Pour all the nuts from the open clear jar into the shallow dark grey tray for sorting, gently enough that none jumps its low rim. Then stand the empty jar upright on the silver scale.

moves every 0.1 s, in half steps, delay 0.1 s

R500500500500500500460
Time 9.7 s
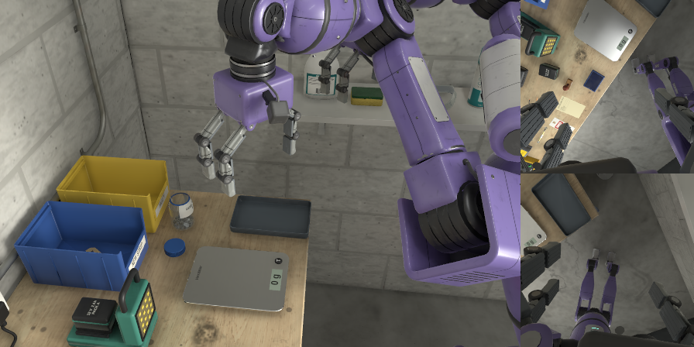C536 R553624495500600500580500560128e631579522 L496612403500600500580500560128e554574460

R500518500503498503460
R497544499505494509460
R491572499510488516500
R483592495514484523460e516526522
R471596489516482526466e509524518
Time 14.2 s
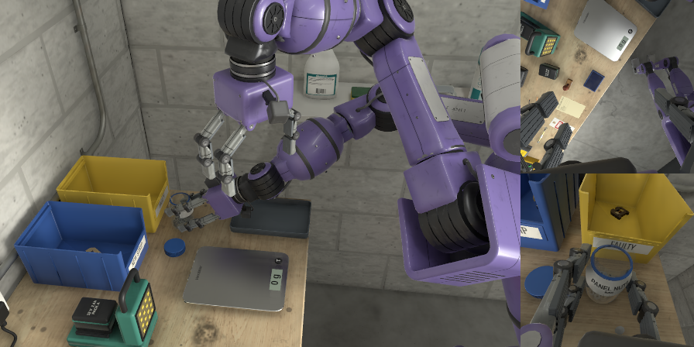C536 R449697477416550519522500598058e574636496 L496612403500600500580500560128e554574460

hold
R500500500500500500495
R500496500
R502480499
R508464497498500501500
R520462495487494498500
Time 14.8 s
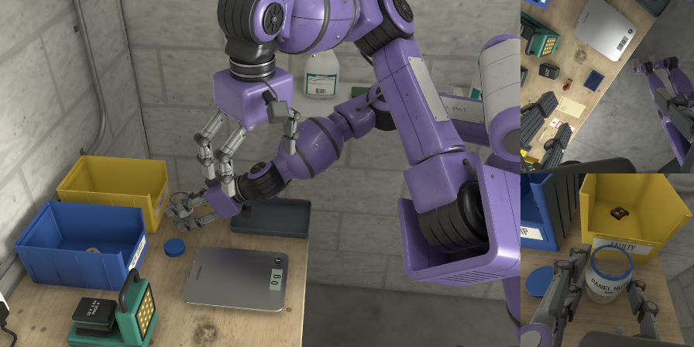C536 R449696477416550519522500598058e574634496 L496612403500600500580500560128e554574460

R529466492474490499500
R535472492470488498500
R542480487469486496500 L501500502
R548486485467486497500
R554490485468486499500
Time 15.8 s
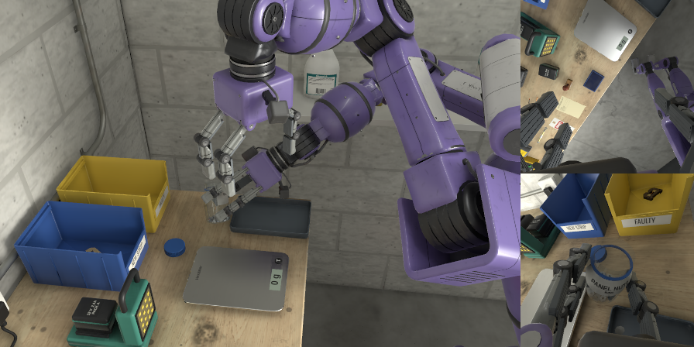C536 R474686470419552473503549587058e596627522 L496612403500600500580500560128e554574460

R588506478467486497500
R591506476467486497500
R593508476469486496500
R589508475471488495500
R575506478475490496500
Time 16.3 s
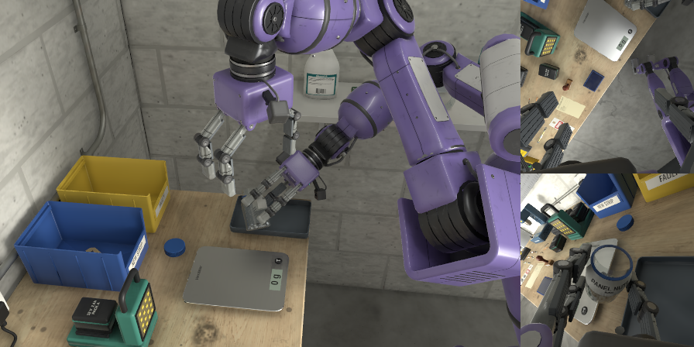C536 R498687464425542449495573568058e612626533 L496612403500600500580500560128e554574460

R544504487487494498500
hold
hold
hold
hold
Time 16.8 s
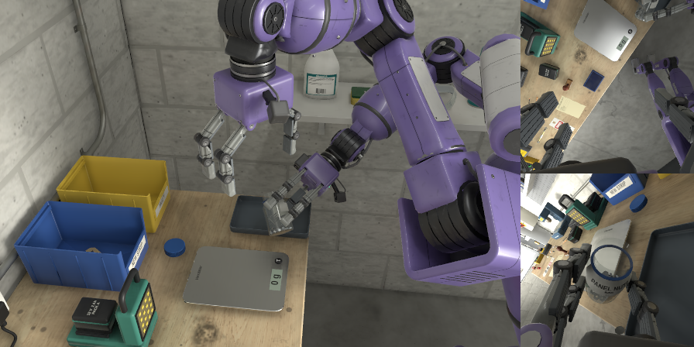C536 R509688462428538441493580559058e617625535 L496612403500600500580500560128e554574460

hold
hold
hold
R499502498489504493500
R499504498480510486500
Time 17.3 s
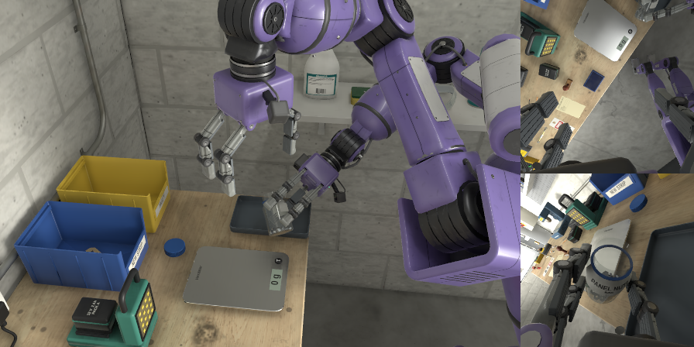C536 R509688462428538441493580560058e617625535 L496612403500600500580500560128e554574460

R497504499476512481500
R497502499474514480500e495502498
R496502499472514480500
R497502499472512480500
R496500501472512480500
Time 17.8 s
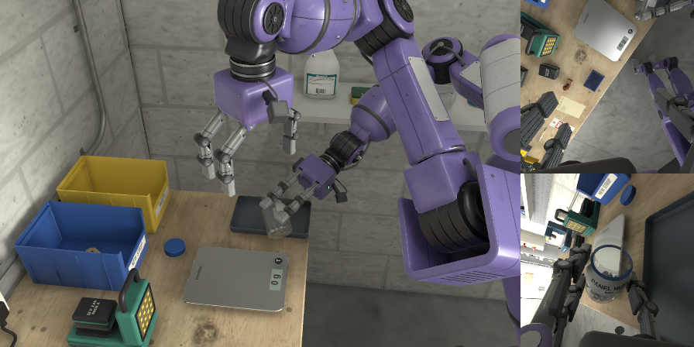C536 R508689461428537441514591539058e616625535 L496612403500600500580500560128e554574460

R494500502472514480500
R494500502472514480500
R495500504472512482500
R493498505472512482500
R493500505472512480500
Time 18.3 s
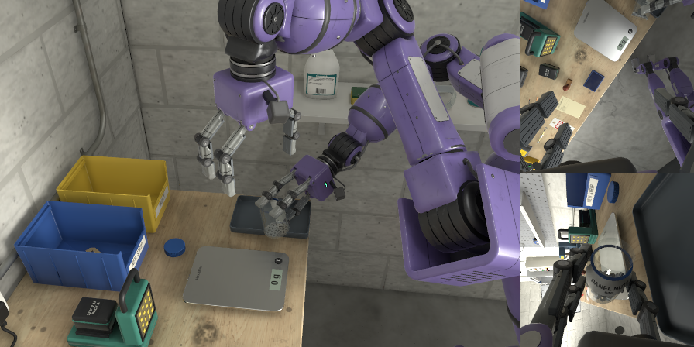C536 R507689462428534440535593511058e613622533 L496612403500600500580500560128e554574460

R494500506474512481500
R494502508475510483500
R496502506478508486500
R496500506481508488500
R496500506481508490500
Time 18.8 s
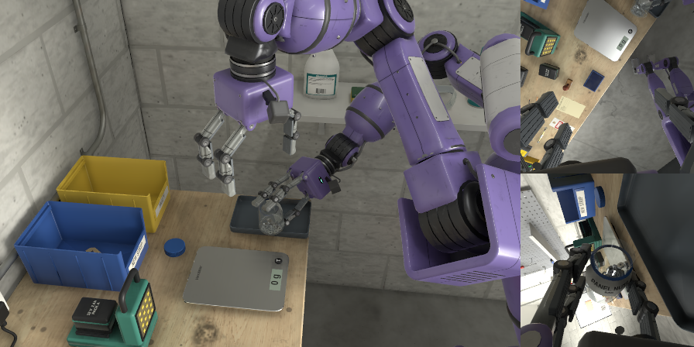C536 R505689463427532439550585485058e611620531 L496612403500600500580500560128e554574460

R498502505484506491500
R498504505486506490500
R498502505484506491500
R498502505484504491500
R498502505485504493500
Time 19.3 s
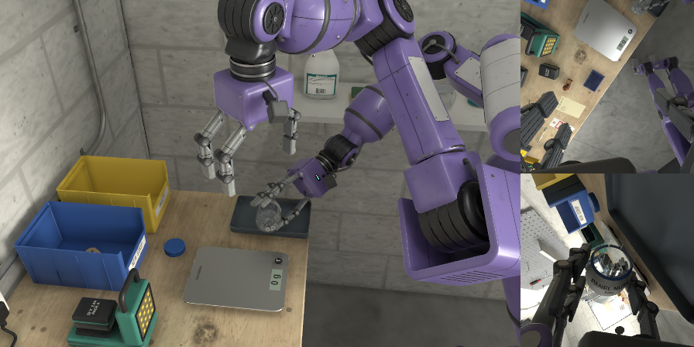C536 R504690465426529439557576468058e610620531 L496612403500600500580500560128e554574460

R498498505485506493500
R498500507484506491500
R498498507484504491500
R498500505484504491500
R498500505482506491500
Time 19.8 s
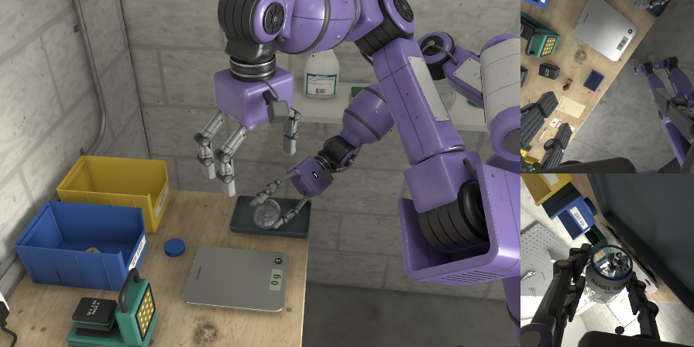C536 R503690466426526438561565455058e609620530 L496612403500600500580500560128e554574460

R498498507482506491500
R499496509482506491500
R499496509482504491500
R498498507483504493500
R498496507483504493500
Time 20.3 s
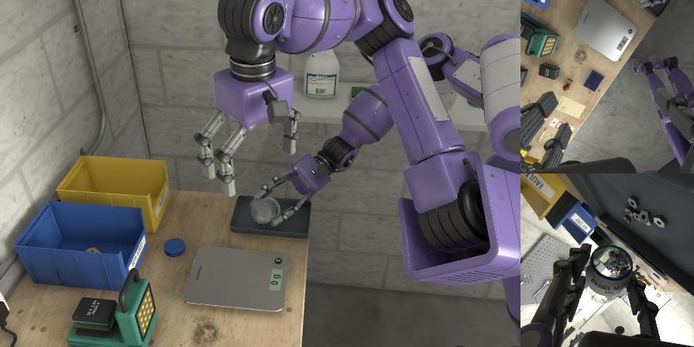C536 R503690468425522438564551442058e609621530 L496612403500600500580500560128e554574460

R498498507482504491500
R499496509480504492500
R501496508480504492500e497500499
R501496508480504492500
R500496506479504495500
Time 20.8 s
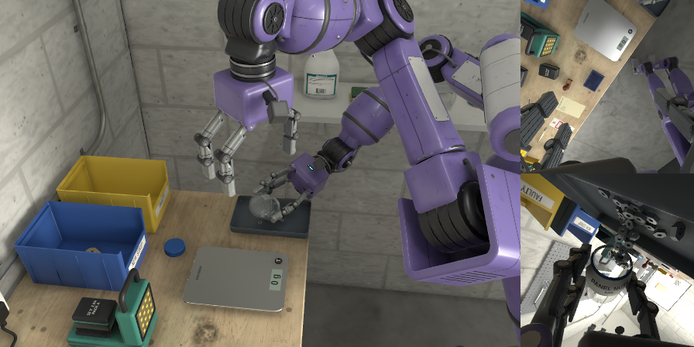C536 R502689470424517437564536432058e608622530 L496612403500600500580500560128e554574460

R500496506479502495500
R503494508477502495500
R503492508477502495500
R503488509473502497500
R504482511470500500500
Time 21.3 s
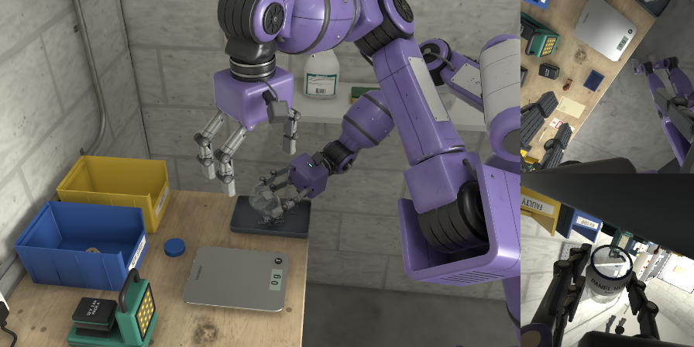C536 R503687472423508436564515425058e609625531 L496612403500600500580500560128e554574460

R507478508473500503500
R506474506479500505500
R503484503489500504500
hold
hold
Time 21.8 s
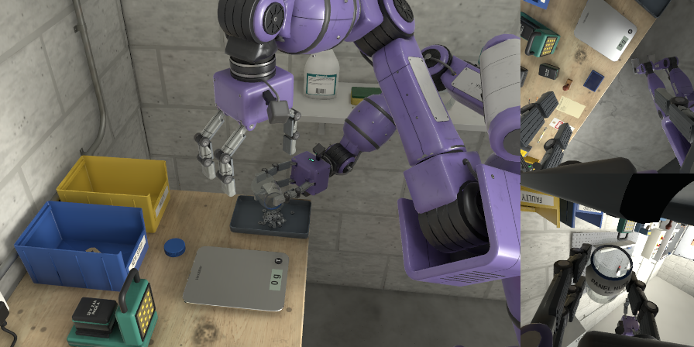C536 R504682475423493436564500423058e611630533 L496612403500600500580500560128e554574460

R500500500
hold
R500498500505500502500
R499498498517500505500
R499496496531498510500e496470495
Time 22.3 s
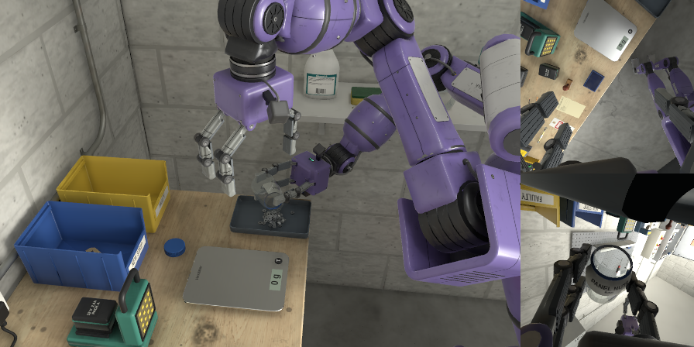C536 R504682475423494436564502423058e611629533 L496612403500600500580500560128e554574460

R497496492545496514500
R493496487555492519500
R490494482562488525500
R487494475565486528500
R484494467566484530500e477456476
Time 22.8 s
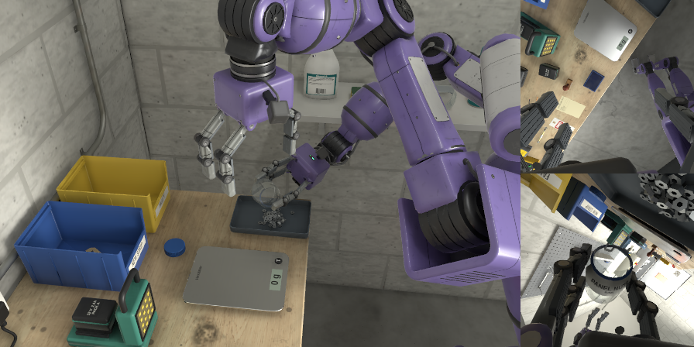C536 R503681472427510433564545437058e610620531 L496612403500600500580500560128e554574460

R481494464564480530500
R480496461562478531500
R476496457561476534500
R476498456557472535500
R475498454556470538500
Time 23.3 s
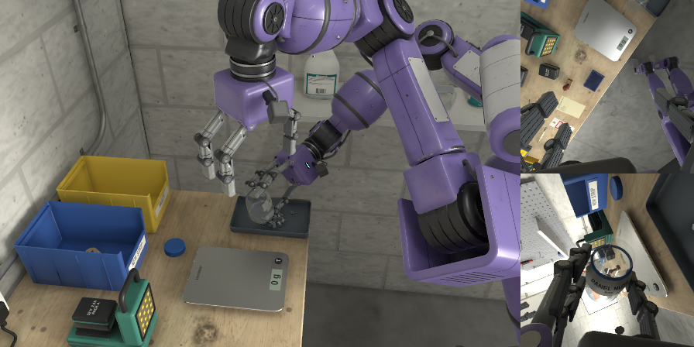C536 R497680461434530431549587490058e603610524 L496612403500600500580500560128e554575460

R474498452554470538500
R474500450552468539500
R474500450550466540500
R474502452550466540500
R475504454547464543500
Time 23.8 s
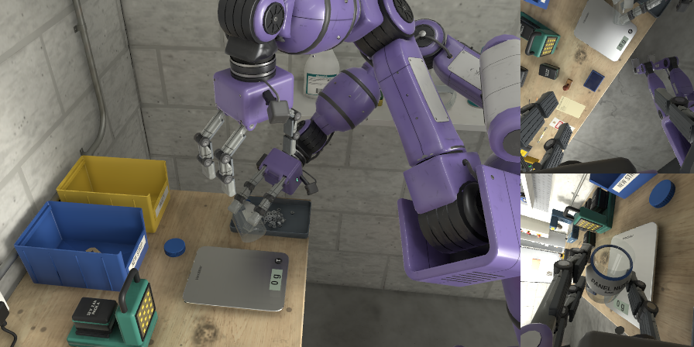C536 R491679449441541430513590542058e593606514 L496612403500600500580500560128e554575460

R476504456545462543500
R476508457543462544500e468502463
R480510461541462545500e466498457
R483512464539460545500e473504465
R485516469538460548500e474510469
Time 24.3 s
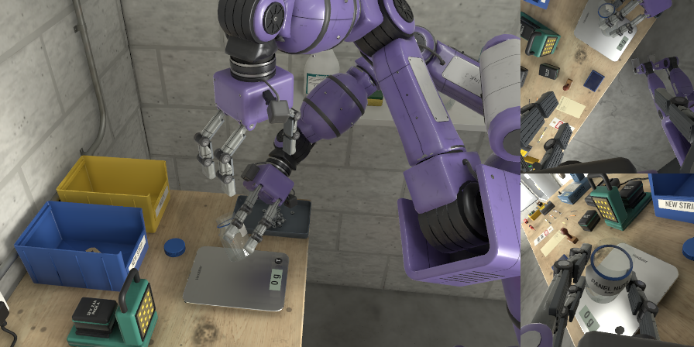C536 R485681437448548430459558570058e583606503 L496611403500600500580500560128e554575460

R486520477536460549500e478514474
R490526484532464544500e481522483
R495532491525472534500e488522489
R499532496514482523500e490518491
R501526497e492516494
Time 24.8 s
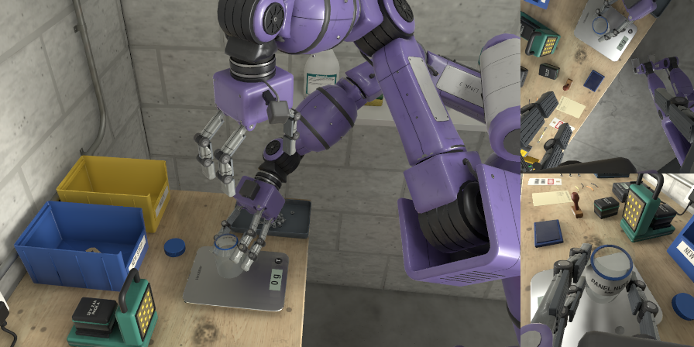C536 R481688430453550428418505557058e578611496 L496612403500600500580500560128e554575460

R500518500e497516503
R500514500
R500510500
hold
hold
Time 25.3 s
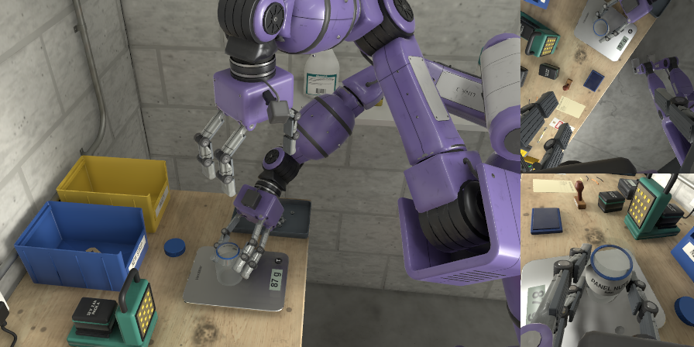C536 R481693429453550427416500555058e576615496 L496612403500600500580500560128e554574460

R500502500502500499522
hold
hold
hold
hold
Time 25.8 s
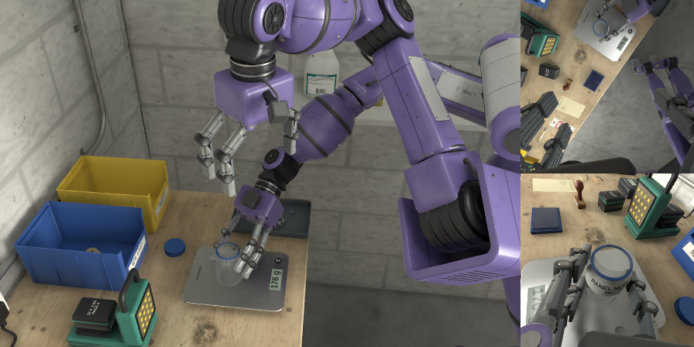C536 R481693429453550428416500555060e576614496 L496612403500600500580500560128e554574460

hold
hold
hold
R505496507500500500540
R513486519498500501540
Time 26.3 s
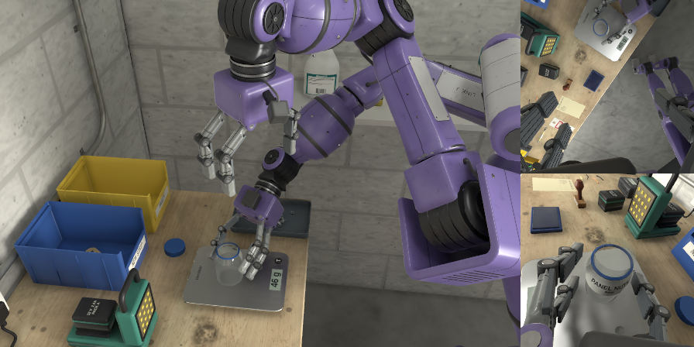C536 R481693429453550428416500555080e576614496 L496612403500600500580500560128e554574460

R523472534498500501540
R532458548500500500540
R538446559500500500539
R540438560
R536440553
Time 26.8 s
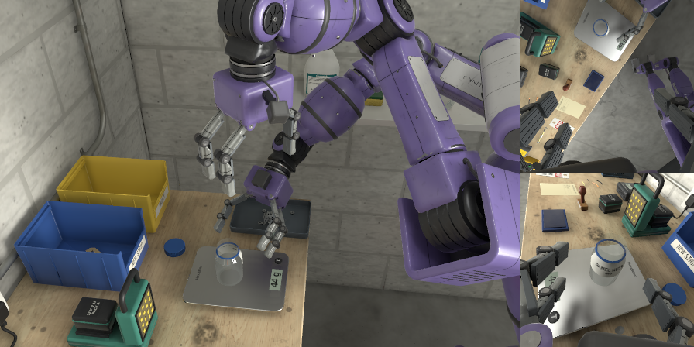C536 R488684440452550428416500555123e584606504 L496612403500600500580500560128e554574460

R527450541
R518468526
R506488511
hold
hold
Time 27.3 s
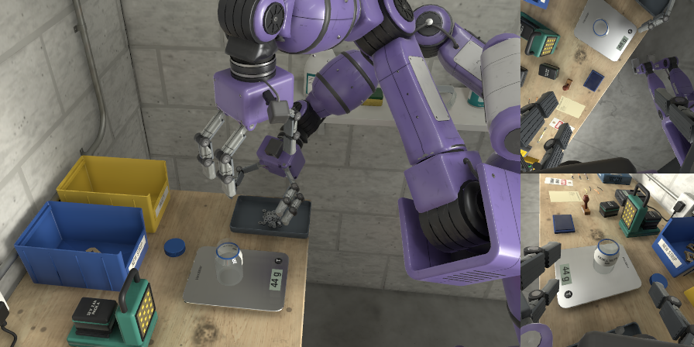C536 R494673449452550427416500555128e593596508 L496612403500600500580500560128e554574460

R500500500
hold
hold
hold
hold
